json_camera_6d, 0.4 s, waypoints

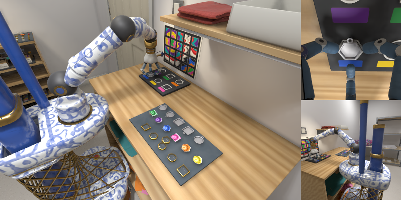R 3 -177 1067, 0 77 63, 5 63 -77, 46, tips 0 -31 133, 27 15 133, -27 16 133. Base. Camera 556, -2 -78 -63
{"arm": {"position": [0.003, -0.177, 1.067], "rotation": [0.999, -0.038, 0.039, 0.054, 0.633, -0.773], "gripper": 0.046, "thumb": [0.000, -0.031, 0.133], "index": [0.027, 0.015, 0.133], "middle": [-0.027, 0.016, 0.133]}, "base": [0.000, 0.000, 0.000]}

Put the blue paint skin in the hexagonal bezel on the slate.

{"arm": {"position": [0.010, -0.164, 1.008], "rotation": [0.999, -0.038, 0.039, 0.054, 0.633, -0.772], "gripper": 0.038, "thumb": [0.000, -0.027, 0.133], "index": [0.023, 0.014, 0.133], "middle": [-0.024, 0.014, 0.133]}, "base": [0.000, 0.000, 0.000]}
